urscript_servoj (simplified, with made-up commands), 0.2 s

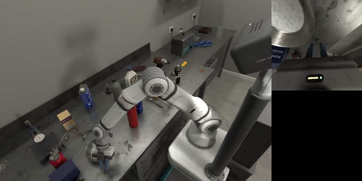R joints -48 37 102 39 40 -103, 372 487 36, -22 36 -90, -85 -52 0, 19. Torso joints 526. Base. Camera -51 585 853, 56 -53 -64, -74 -66 -10
servoj([-0.8422, 0.6492, 1.7735, 0.6840, 0.7058, -1.8012])
rq_move(210)
set_torso([0.526])
set_base([0.000, 0.000, 0.0000])

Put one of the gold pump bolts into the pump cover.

servoj([-0.8421, 0.6572, 1.7753, 0.6911, 0.6985, -1.8106])
set_base([0.000, 0.000, -0.0001])
